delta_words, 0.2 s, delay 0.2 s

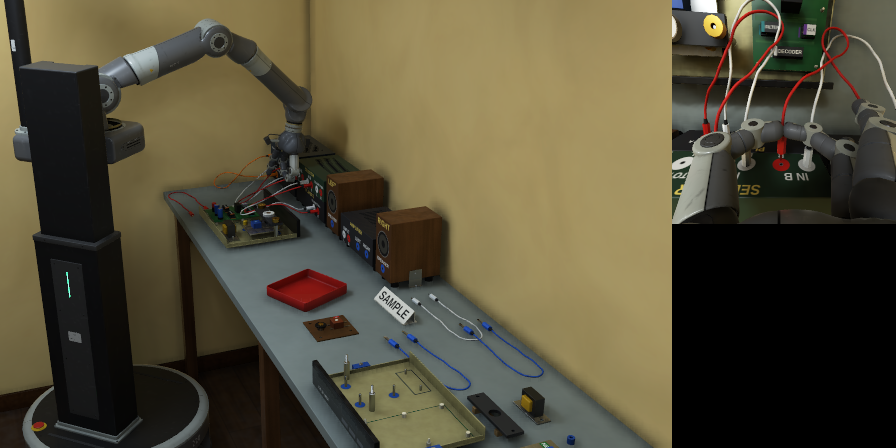R -173 937 2865, -15 99 -3, -38 -3 92, 0, tips 0 -12 158, 30 97 175, 0 8 160, -30 96 176. Base. Camera 1860, 0 36 93, 100 0 0

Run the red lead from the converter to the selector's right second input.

R right 6 down 1 away 4 tipaway 0t500503499i500510494m500496498r500510494
